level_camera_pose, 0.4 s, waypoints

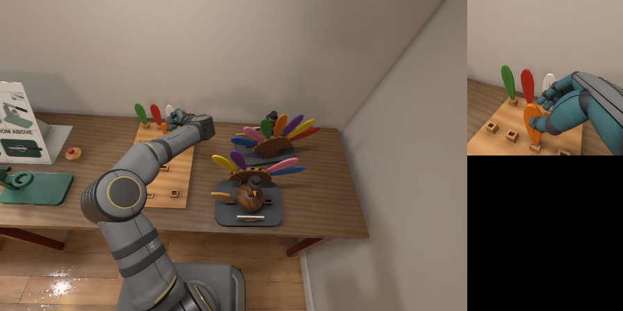R -196 621 513, -70 71 1, 2 1 100, 22, tips 12 22 105, 18 56 106, 4 57 105. Base. Camera 770, 5 85 53, 100 -6 0
R451655378430571501502501600022t500500500i500500500m500500500 B500500500

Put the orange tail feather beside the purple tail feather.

R448664378430571501503501600021t500499500m500499500
